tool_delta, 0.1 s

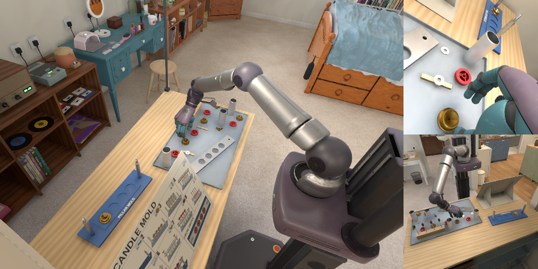R -15 814 846, 0 100 0, -55 0 -83, 43, tips 15 18 125, 24 75 125, 7 76 126, -10 40 66, -21 39 59. Base. Camera 891, 5 70 72, 100 -8 0

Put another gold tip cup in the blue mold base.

R500500528500500500499t500500500i500500500m500500500r500500500l500500500 B500500500
